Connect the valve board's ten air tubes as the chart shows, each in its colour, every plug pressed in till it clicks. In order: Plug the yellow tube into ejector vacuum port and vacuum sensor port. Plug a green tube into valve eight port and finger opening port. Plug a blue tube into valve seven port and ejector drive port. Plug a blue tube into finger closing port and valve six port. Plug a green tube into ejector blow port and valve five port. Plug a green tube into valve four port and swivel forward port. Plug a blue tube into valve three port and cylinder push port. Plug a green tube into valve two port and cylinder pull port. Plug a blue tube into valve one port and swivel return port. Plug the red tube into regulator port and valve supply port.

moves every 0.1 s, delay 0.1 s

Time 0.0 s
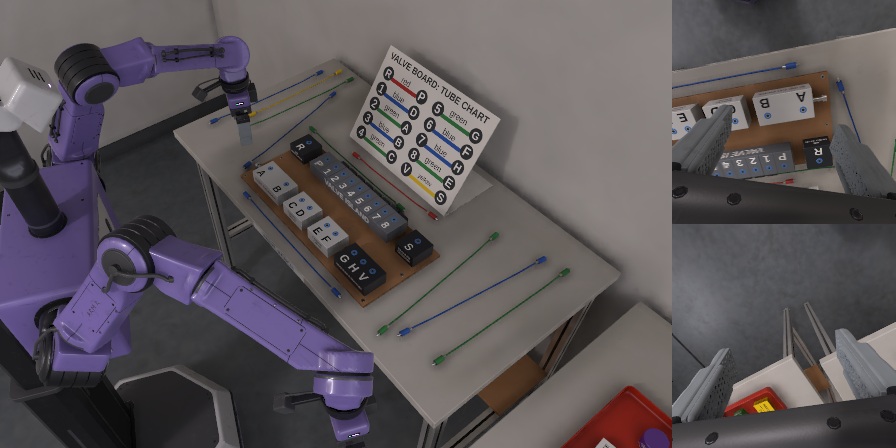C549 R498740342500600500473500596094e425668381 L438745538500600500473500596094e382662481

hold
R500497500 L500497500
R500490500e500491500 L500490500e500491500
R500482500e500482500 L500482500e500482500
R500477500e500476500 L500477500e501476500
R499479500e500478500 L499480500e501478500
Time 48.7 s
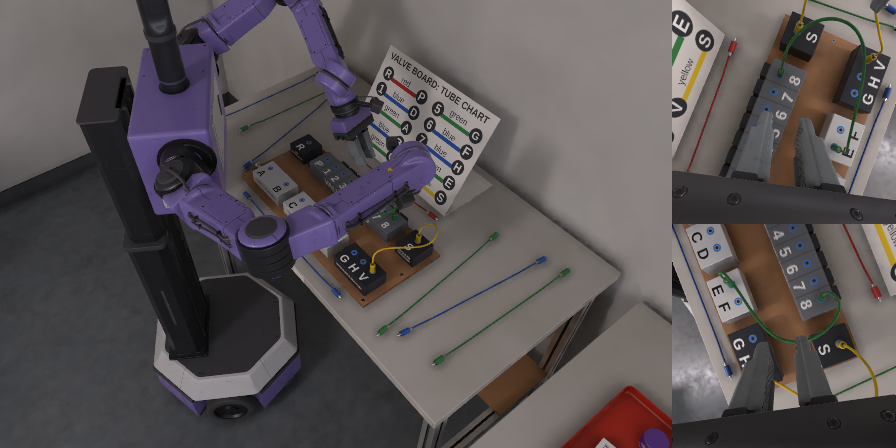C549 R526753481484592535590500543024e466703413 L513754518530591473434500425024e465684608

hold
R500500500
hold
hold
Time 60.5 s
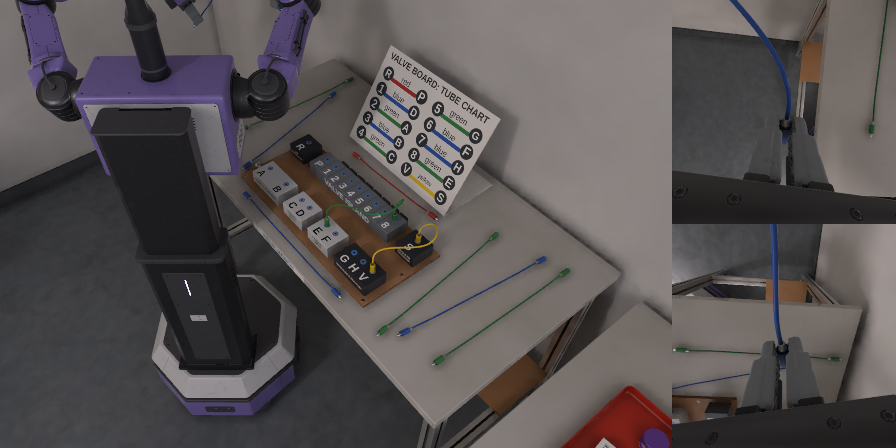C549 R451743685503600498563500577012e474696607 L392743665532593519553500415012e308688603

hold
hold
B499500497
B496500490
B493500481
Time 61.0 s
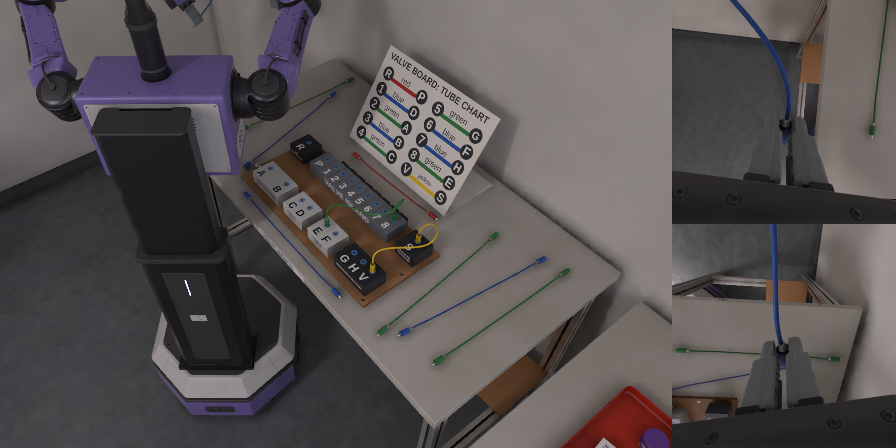C549 R451743685503600498564500577012e474695605 L392743665532593520553500415012e308688603

R501499499500500500500 B490500472
R502499498 L502499498 B487500464
B484501456
B481501449
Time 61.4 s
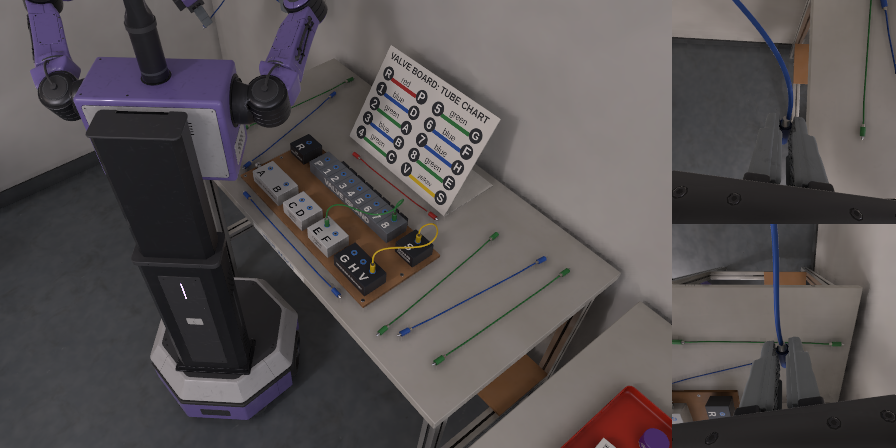C549 R464743676503600497570500572012e481696593 L403743660533593517546500411012e316688606

L501499499500501500500 B479501443
R501499498 B477501438
R501499498 L501499498 B475502431
B472502425
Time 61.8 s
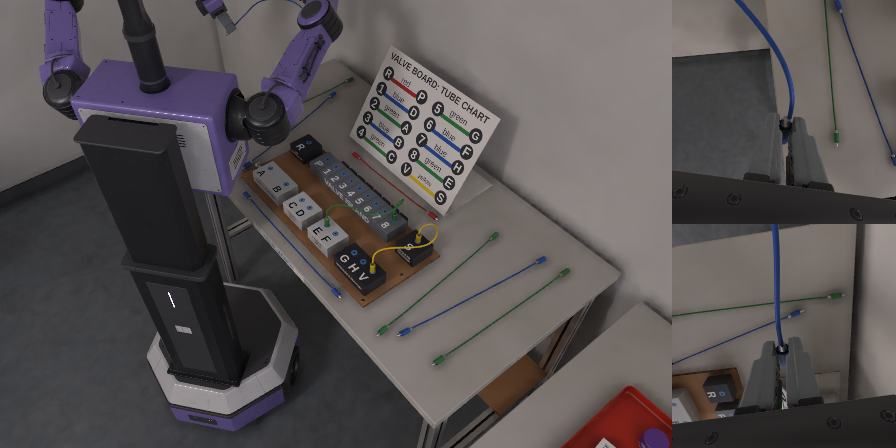C549 R487743654503600497580500560012e491695568 L424743648536593511530500405012e330688609

B470502421
B469502418
B468503414
R500499499 B467503411
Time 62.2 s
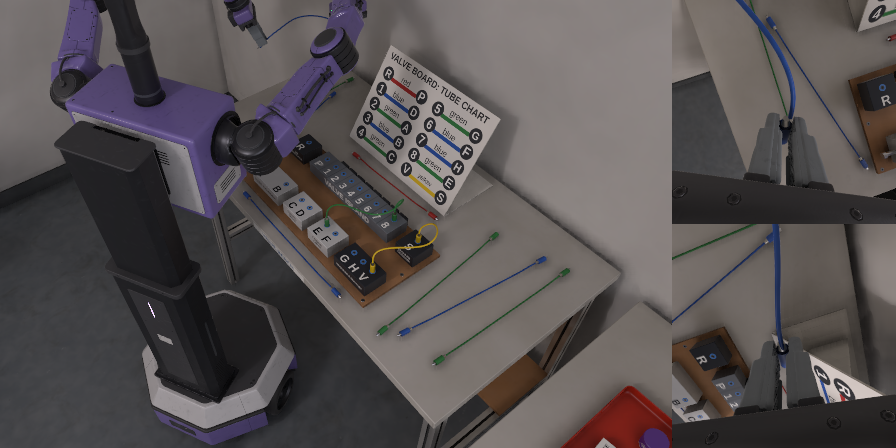C549 R512743618502600496591500541012e497695533 L450743627537593503508500400012e349688609

B467503410
L500499499 B467503410
B466503408
B466503409
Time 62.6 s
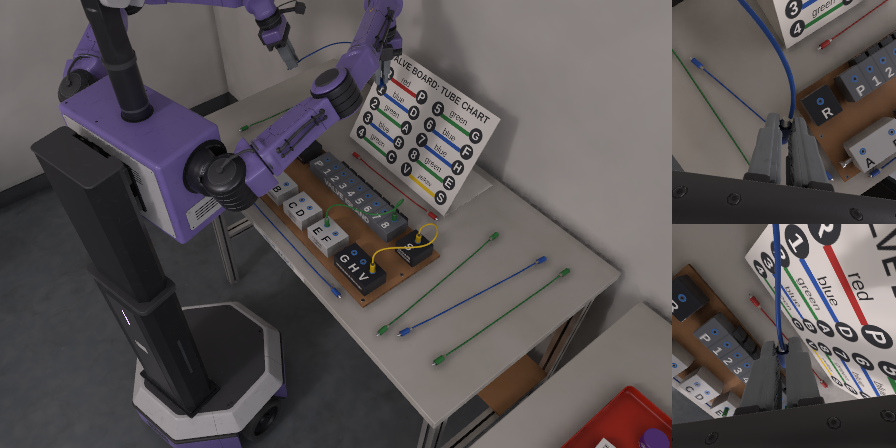C549 R530743572501600496599500517012e494695493 L472743596537593494483500401012e370688604

B466503410
B467503412
B468503415
R499500501 B470503418
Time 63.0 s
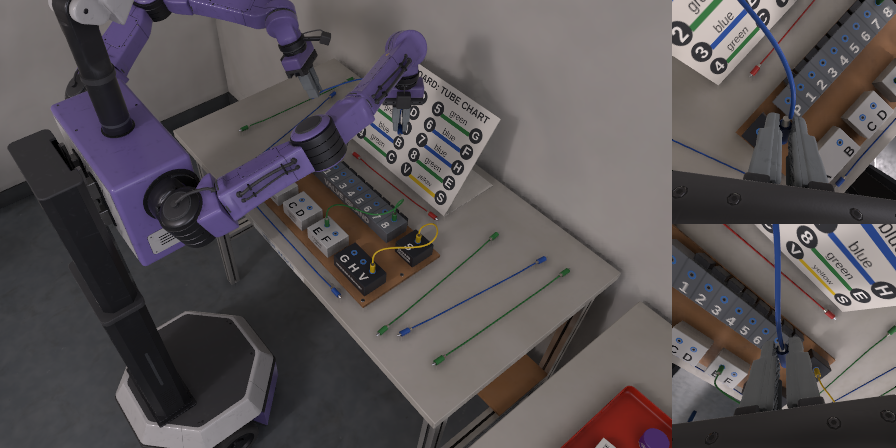C549 R536743524500600496600500492012e482695456 L485743561534593485459500409012e389688595

B471503423
B473502428
B475502433
R499499502 L499500502 B477502438
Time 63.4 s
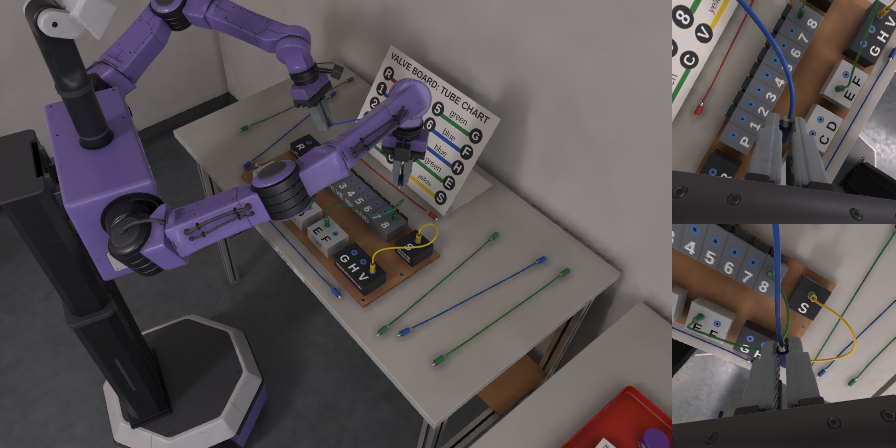C549 R531743483499600496596500471012e465695429 L490743530530593478441500419012e402688583

B479502443
B482502451
B485501459
R500500502 B487501466
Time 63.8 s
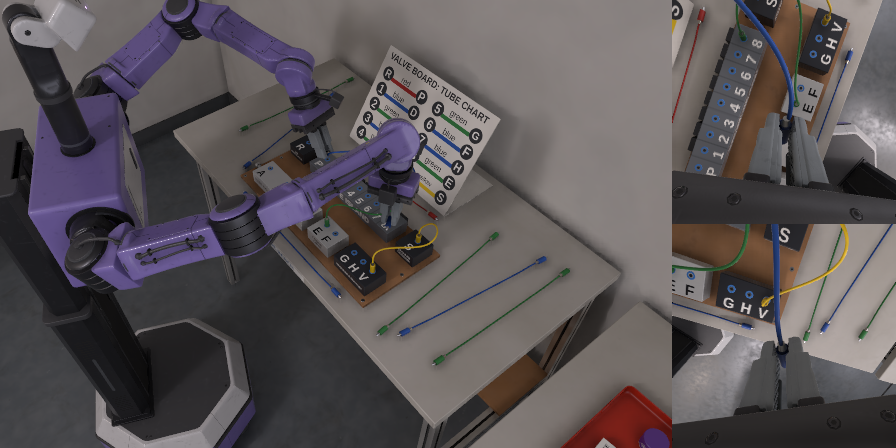C549 R522743454498600496590500456012e450695413 L489743507526593474429500429012e410688574

B490501473
R500500502 L500500502 B493501480
B497501489
R501501502 L501500502
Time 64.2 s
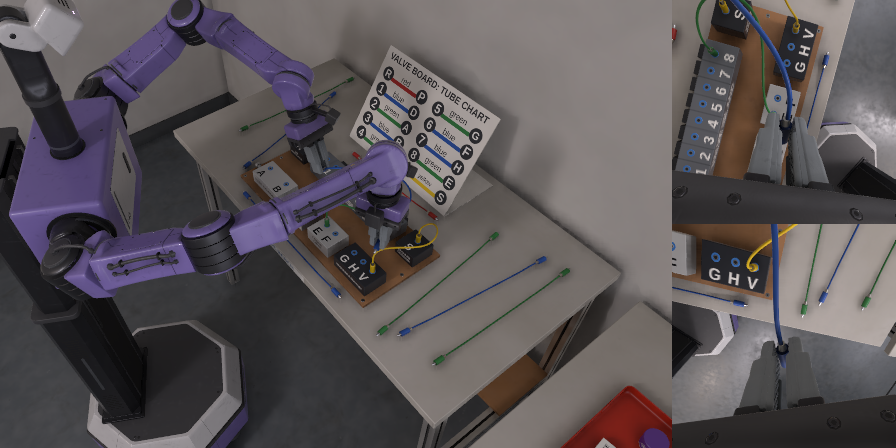C549 R517743443498600497587500451012e443695407 L487743498525593472425500434012e412688570

hold
hold
hold
hold
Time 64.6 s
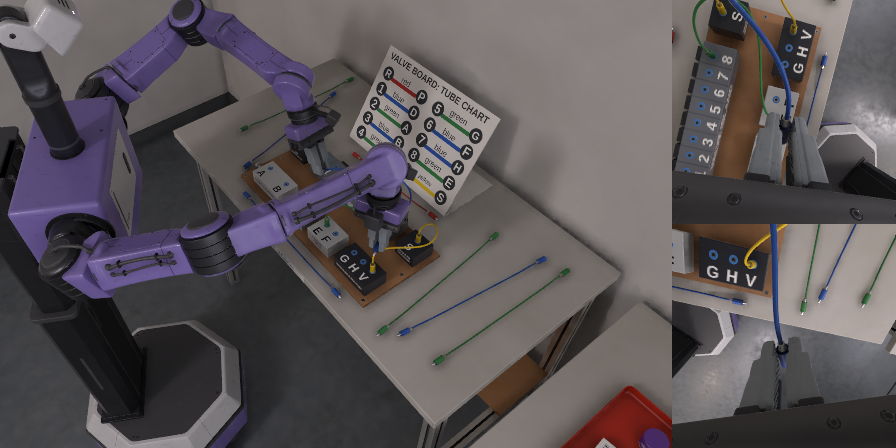C549 R517743443498600496587500450012e443696407 L487743498524593472424500434012e412688570

B500500500
hold
hold
R498500504504502497500 L506500504497500498500
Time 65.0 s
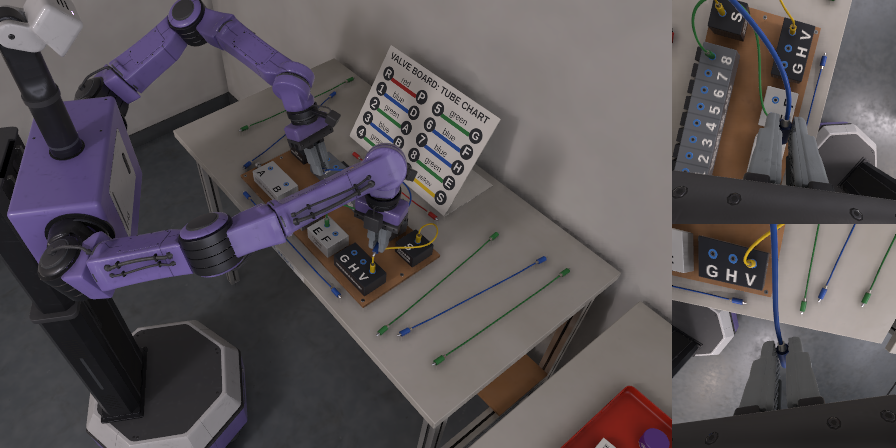C549 R517743443498600496587500450012e443696407 L487743498524593472424500434012e412688570

R495500508509504495500 L512500508495501495500
R492500513515506491500 L519500512492501492500
R490499517519507489500 L524500515489501490500
R489499519521508487500 L527501518488501490500
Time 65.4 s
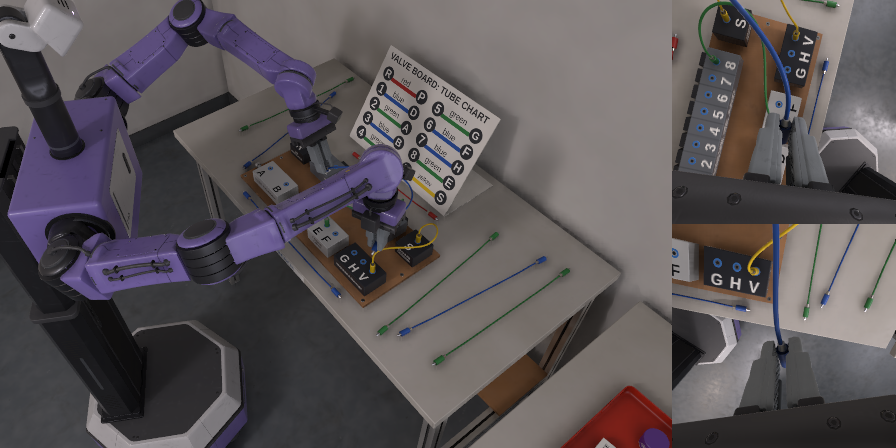C549 R516744445503600504585500447012e442696397 L491743500528590467424500435012e412691574

R489499520522508486500 L529502519487501489500
R488500521522509485500 L530503519487502489500
R488502521522509484500 L530504519487502488500
R488503520522509484500 L529505519486502488500
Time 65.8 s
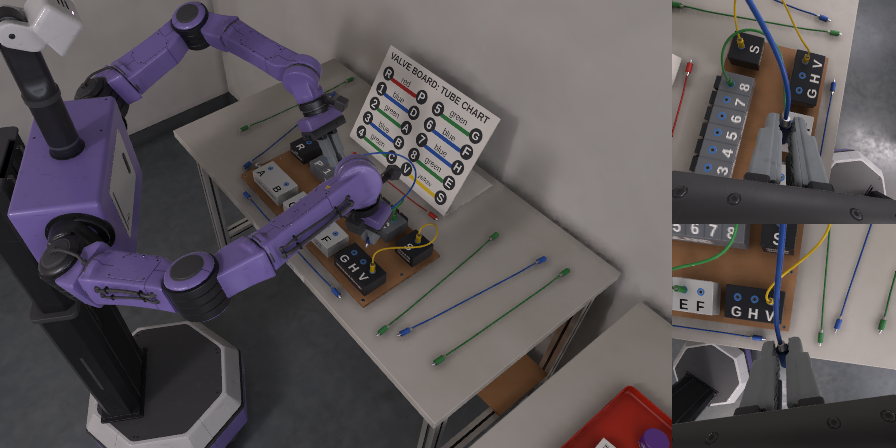C549 R513744451519595524580499440012e438701382 L499743505537582455423500436012e411698579

R488505520521508483500 L529506519486501489500
R488507520521508483500 L529508519486501489500
R488508520520508482500 L529511519487501489500
R488512519520509482500 L528514519487501489500
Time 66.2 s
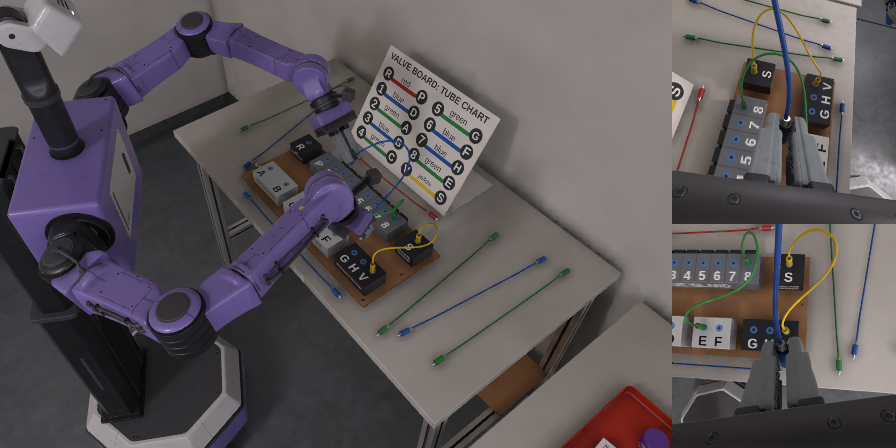C549 R510746456538583540574499433012e433708371 L508745510544570444422499438012e411707583

R488515519520509482500 L527517518487501488500
R488520519519508481500 L527521518486501489500
R488526518519508481500 L525528518486501489500
R489539516517507482500 L522541516487501490500
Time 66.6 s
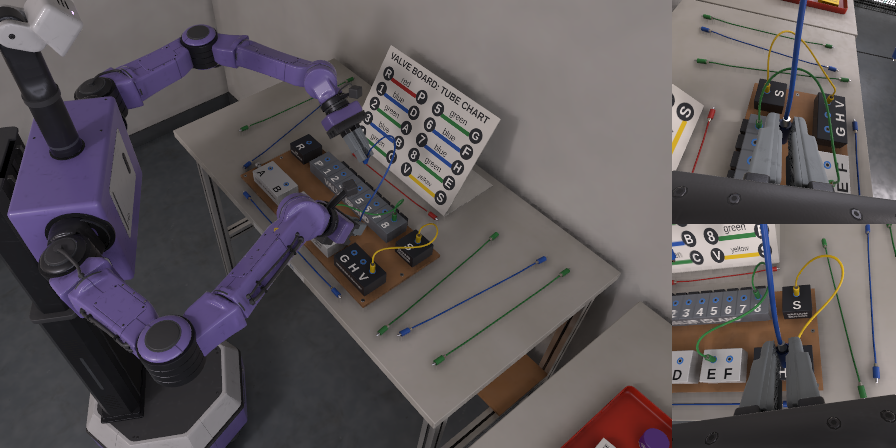C549 R507750462556566550567499426012e428715364 L516750515550557435421500439012e411719584

R491552513516506484500 L518554512488501490500
R494564511513505486500e495553500 L513566506490500492500
R499570508510504489500e496557505 L509572500492500494500
R505568510507503491500 L509570493495500496500
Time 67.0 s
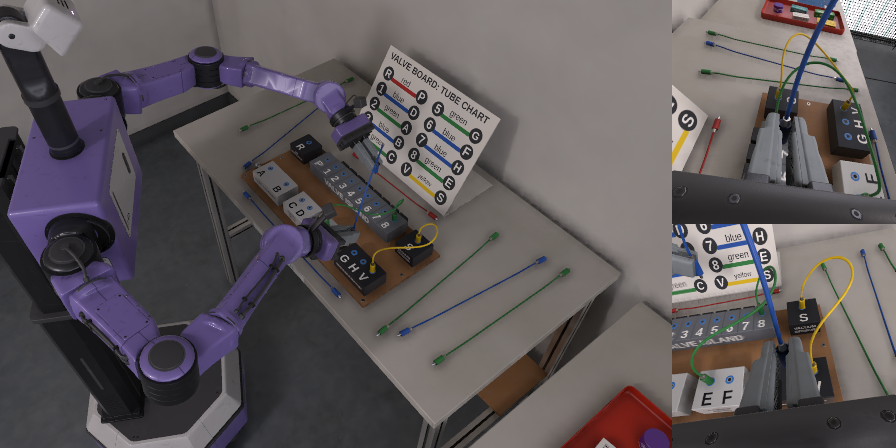C549 R505765466569547555562500422012e427729363 L521765518554543428420500440012e412734581

R512561511505503493500 L510563487496500497500
R516548513504502495500 L513548483
R518535513 L513535482
R514521510 L510520486
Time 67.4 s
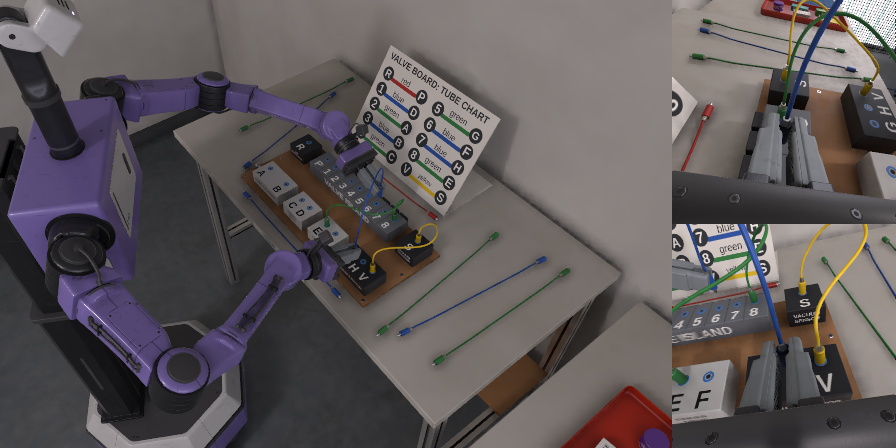C549 R508783469573539555560500420012e428742368 L525783515555538426420500440012e415745572

hold
L502503496
L500500498500500499500
L500500499
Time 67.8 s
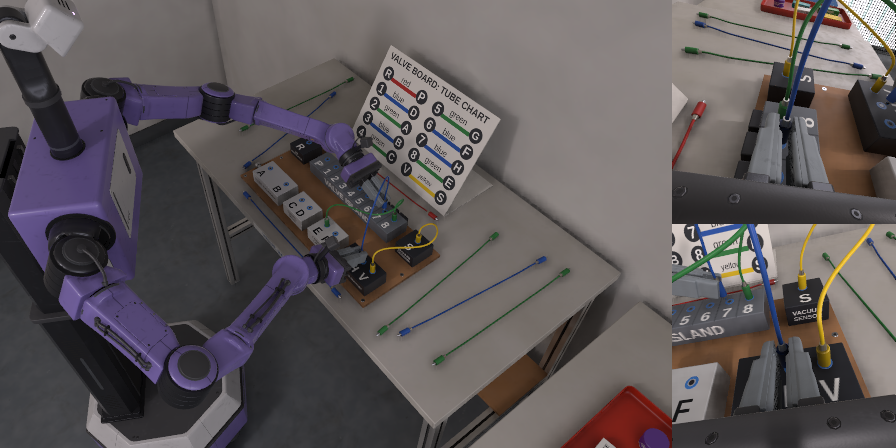C549 R510786471574538555560500420012e429744371 L527786512555538426420500440012e416746569

hold
hold
hold
hold
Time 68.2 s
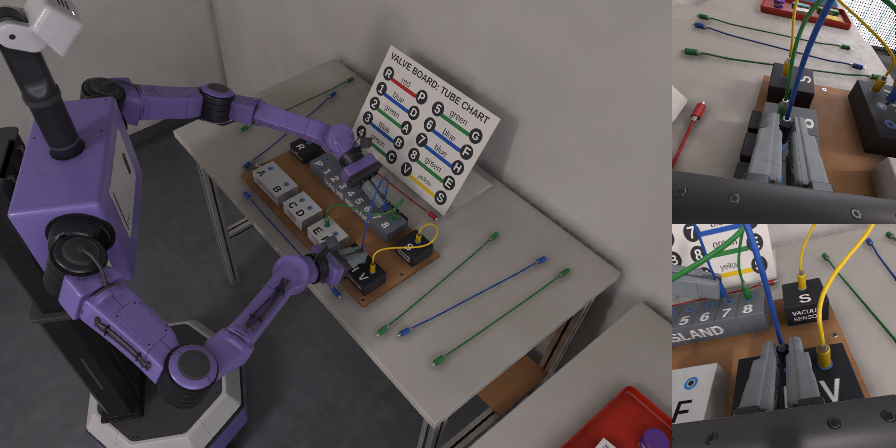C549 R511786471574538555560500420012e429744371 L527787512555538426420500440012e416747569

hold
R502500500 L501500500499500499500
R504501499 L502500499498500499500
R504503499 L502502499497500499500
R503504499 L501503499498500499500
